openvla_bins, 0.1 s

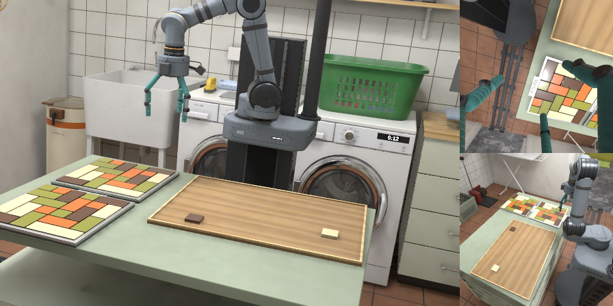R -192 -117 1753, -9 95 28, 66 27 -70, 128. Camera 573, 9 -96 -27

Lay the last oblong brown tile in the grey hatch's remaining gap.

done
